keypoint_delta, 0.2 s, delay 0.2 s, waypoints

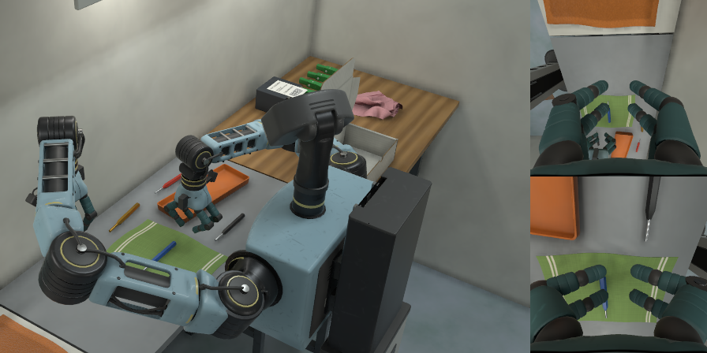R -102 1111 1357, -1 100 0, 86 1 -51, 26, tips 19 -21 109, 19 21 109, -19 21 109, -19 -21 109. L -336 932 1125, 1 100 0, -85 0 53, 27, tips 19 22 131, 19 -22 131, -19 -22 131, -19 22 131. Base. Camera 1162, 4 57 82, 100 -7 0

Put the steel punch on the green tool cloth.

R568497550501500503508499497t500500500i500501500m500501500r500499500 L501500500498500501498500500t500500500i500500500m500500500r500502500 B500500500
